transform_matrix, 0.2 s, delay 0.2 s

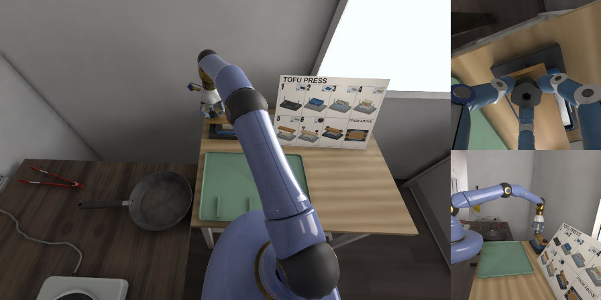R 656 232 108, 0 0 -100, 64 -77 0, 28, tips 0 -21 147, 19 11 147, -19 12 146. Base. Camera 12 154 773, 56 2 -83, 3 -100 0
matrix: 0.769 0.639 -0.001 0.656 0.639 -0.769 0.002 0.232 0.000 -0.002 -1.000 0.108; gripper: 0.028; thumb: 0.000 -0.021 0.147; index: 0.019 0.011 0.147; middle: -0.019 0.012 0.146
base: 0.000 0.000 0.000

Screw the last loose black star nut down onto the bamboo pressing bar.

matrix: 0.977 -0.214 0.004 0.655 -0.214 -0.977 -0.001 0.231 0.004 0.000 -1.000 0.109; gripper: 0.013; thumb: 0.000 -0.007 0.141; index: 0.002 0.001 0.138; middle: -0.003 0.001 0.137
